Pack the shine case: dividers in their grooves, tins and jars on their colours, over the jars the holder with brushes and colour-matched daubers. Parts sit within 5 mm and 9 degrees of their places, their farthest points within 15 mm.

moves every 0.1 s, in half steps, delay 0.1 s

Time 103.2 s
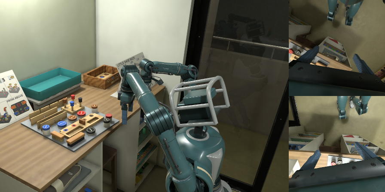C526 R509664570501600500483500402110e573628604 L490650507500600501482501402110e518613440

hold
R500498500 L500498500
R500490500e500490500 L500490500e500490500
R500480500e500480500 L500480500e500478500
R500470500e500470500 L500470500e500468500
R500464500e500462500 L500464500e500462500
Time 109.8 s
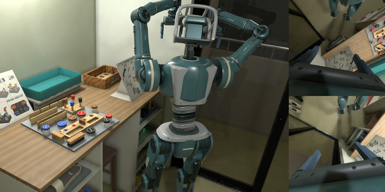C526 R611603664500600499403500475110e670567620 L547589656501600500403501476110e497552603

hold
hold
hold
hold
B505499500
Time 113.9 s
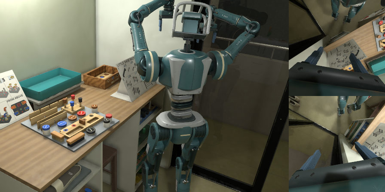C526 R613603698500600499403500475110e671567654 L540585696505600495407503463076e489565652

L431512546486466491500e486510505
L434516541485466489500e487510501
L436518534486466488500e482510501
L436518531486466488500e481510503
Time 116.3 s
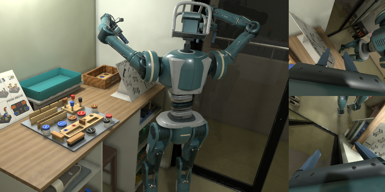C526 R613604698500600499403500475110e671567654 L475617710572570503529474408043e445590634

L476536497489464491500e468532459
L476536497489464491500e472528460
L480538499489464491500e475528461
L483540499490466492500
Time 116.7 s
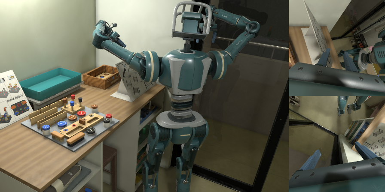C526 R613604698500600499403500475110e671567654 L470624710574565517549464421043e439597625

L484542501489464494500
L486542499489464494500e481532461
L489544499489464494500
L490548501490466495500
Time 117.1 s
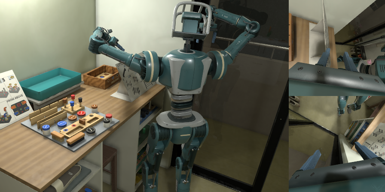C526 R613604698500600499403500475110e671567654 L467633710571563531566455440043e435603617

L494546503492470497500
L497542503493474498500
L497536503496482498500
L497528500497490500500e495520491
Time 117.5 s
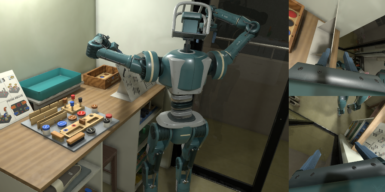C526 R613604698500600499403500475110e671567654 L465643710565564541576450458043e434606612

L500516500
hold
hold
L503508497
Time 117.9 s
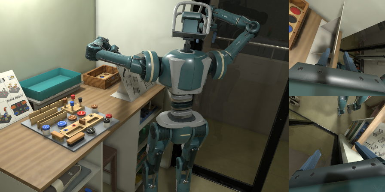C526 R613604698500600499403500475110e671567654 L465646710564564543577450460043e433608612

L503518494
L505530490
L508534488
L508530490500498500500
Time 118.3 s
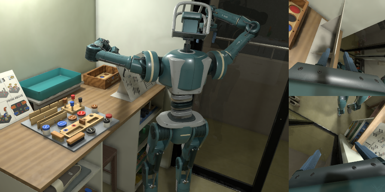C526 R613604698500600499403500475110e671567654 L466651709564564543577450460043e433610610

L505520493
L502510496
L501504499
hold
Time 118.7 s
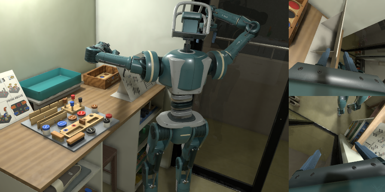C526 R613604698500600499403500475110e671567654 L467654708563564543577450461043e432611609

L500500500500500500460
L500500500500500500460
L500500500500500500460
hold
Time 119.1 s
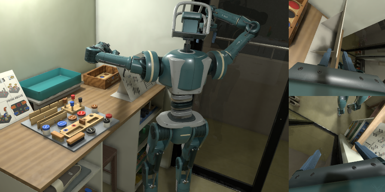C526 R613604698500600499403500475110e671567654 L467654708563564543577450461027e432611609

hold
hold
hold
hold
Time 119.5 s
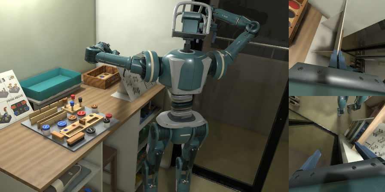C526 R613604698500600499403500475110e671567654 L467654708564564543577450461003e432611609

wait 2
L503498497500498500500
L509498492500494500500
L516498485500490500500
L522498480500486500500
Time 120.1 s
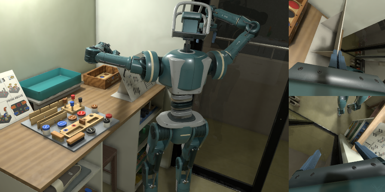C526 R613604698500600499403500475110e671567654 L468654707562564545578450463003e432612606

L524498478500486500500
L525498477500486500500
L526498479500486500500
L525498477501486499500
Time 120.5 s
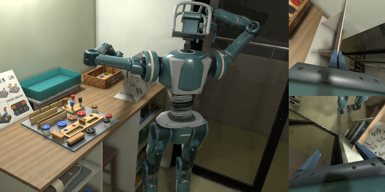C526 R613604698500600499403500475110e671567654 L474654702557564551582450471003e432615599

L524498478501486499500
L522498480501488499500
L516498485501492499500
L510498491501494499500
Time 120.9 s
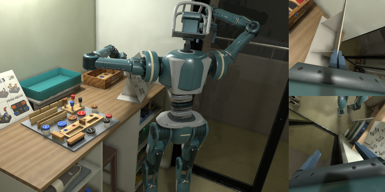C526 R613604698500600499403500475110e671567654 L478654697552565556584450479003e432618593

hold
hold
L500500500
hold
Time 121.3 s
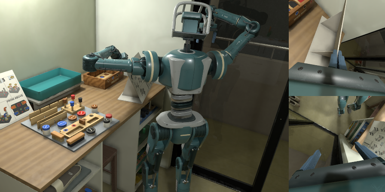C526 R613604698500600499403500475110e671567654 L479654697551564557585450481003e432618593

L501500499500500500526
hold
hold
L500500500
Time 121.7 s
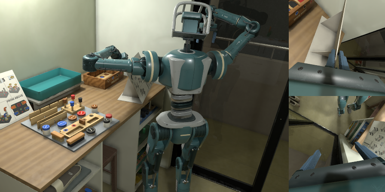C526 R613604698500600499403500475110e671567654 L480654697551565557585450481022e432618593

hold
hold
L499498501
L493488501
L484474504
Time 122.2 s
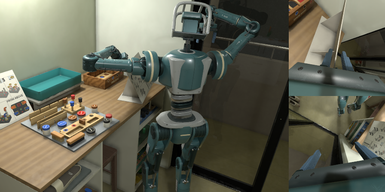C526 R613604698500600499403500475110e671567654 L479654697551564557585450481029e432618593

L476458506
L474450507
L497460500
L522478494
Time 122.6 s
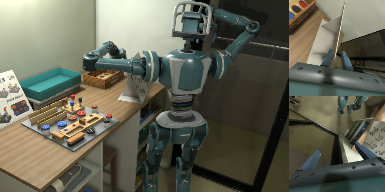C526 R613604698500600499403500475110e671567654 L475645698551564557584450481029e432617593

L520484498497496503500
L501484507494492505511
L478496517487486509500
L462510527480482513500
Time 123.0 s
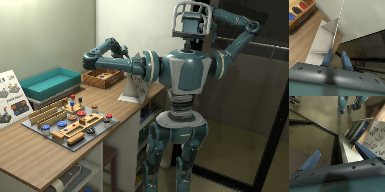C526 R613604698500600499403500475110e671567654 L477641698547568557586452486035e432614596

L453520532477478516500
L450528532477474516500
L448532532477472516500
L446536530477472516500
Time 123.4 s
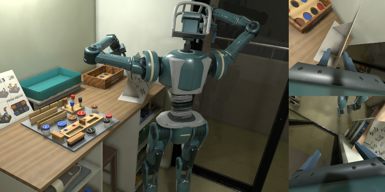C526 R613604698500600499403500475110e671567654 L467646704530581551592461509040e433608605

L448538532478472515500
L446538533480470513500
L446540533480468513500
L448540532481468512500
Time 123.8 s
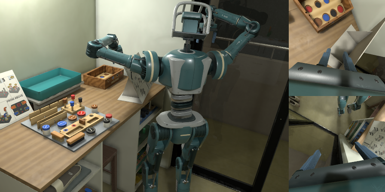C526 R613604698500600499403500475110e671567654 L456654711511591541590473534040e435603617

L448544532483466511500
L446544533483466511500
L446548533484466509500
L448548532485466508500e521516562
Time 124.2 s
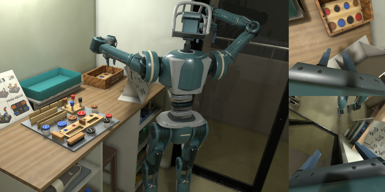C526 R613604698500600499403500475110e671567654 L444663718496596528580486558040e440601630

L448550532487464506500e521530562
L447552534488462505500e527534565
L447558534491462505500e532534568
L450560532493464504500
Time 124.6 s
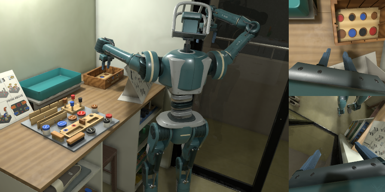C526 R613604698500600499403500475110e671567654 L433675725486598516562496579040e445608644

L456560529494468503500
L465556524497474503500
L477544516500484503500
L488530508501492501500
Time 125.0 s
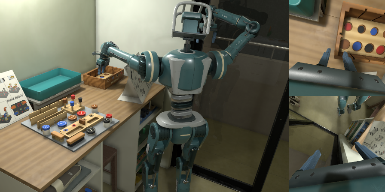C526 R613604698500600499403500475110e671567654 L425687731482598509543500590040e453617655

L496514504500496500500
hold
hold
hold
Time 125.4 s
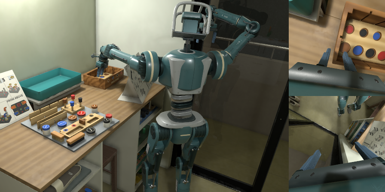C526 R613604698500600499403500475110e671567654 L424690732481598508541500591040e454619657

hold
L500500500e496508496
Le493516493
Le492520491
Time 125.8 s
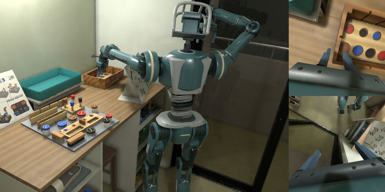C526 R613604698500600499403500475110e671567654 L424690732481598508541500591040e453620656

Le492520491
Re501500501 Le493524493
L500498503e496532493
Re500498500 L499500501501500501500e496528493
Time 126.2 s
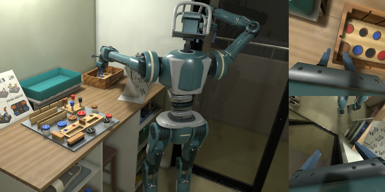C526 R613604698500600499403500475110e671568654 L424690732481598508541500591040e452625655

Le496522493
hold
hold
hold
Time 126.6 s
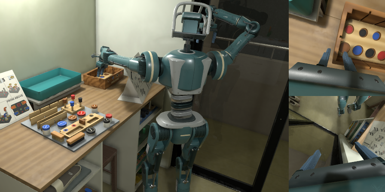C526 R613604698500600499403500475110e671568654 L424690732481598509541500591040e452628654

hold
hold
L506504497
L512508495
L509518495
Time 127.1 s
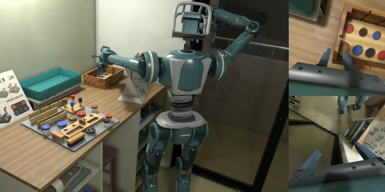C526 R613604698500600499403500475110e671568654 L425691731481598509541500591040e451628653

L503530497
L500544500
L500552500
L500544500
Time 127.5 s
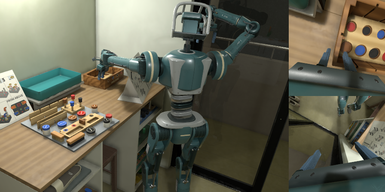C526 R613604698500600499403500475110e671568654 L425699731481598509541500591040e452632654

L500530500
L500514500
hold
hold
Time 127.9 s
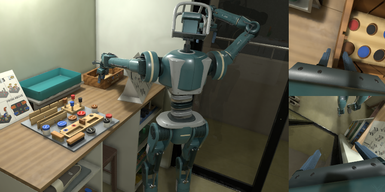C526 R613604698500600499403500475110e671568654 L425703731481598509541500591040e453634655

L500500500500498500460
hold
hold
hold
hold
